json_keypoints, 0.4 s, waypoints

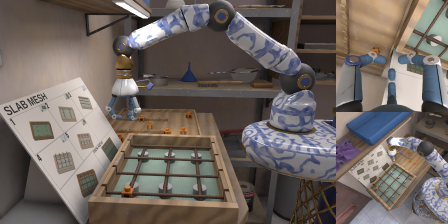R 643 14 115, 0 0 -100, 15 99 0, 30, tips 0 -23 133, 20 11 133, -20 11 133. Base. Camera 452 912 390, 5 -96 -26, -100 -5 1
{"arm": {"points": [643.7, 13.7, 235.1, 639.3, -10.8, 115.1, 647.0, 38.7, 115.1], "thumb": [0.0, -22.9, 132.7], "index": [19.9, 11.5, 132.6], "middle": [-20.1, 11.3, 132.7]}, "base": [0.0, 0.0, 0.000]}

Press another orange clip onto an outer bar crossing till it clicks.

{"arm": {"points": [681.8, -37.1, 200.0, 677.9, -61.4, 79.9, 686.8, -12.2, 80.1], "thumb": [0.0, -22.2, 132.5], "index": [20.2, 11.3, 132.6], "middle": [-20.0, 11.3, 132.6]}, "base": [0.0, 0.1, 0.000]}
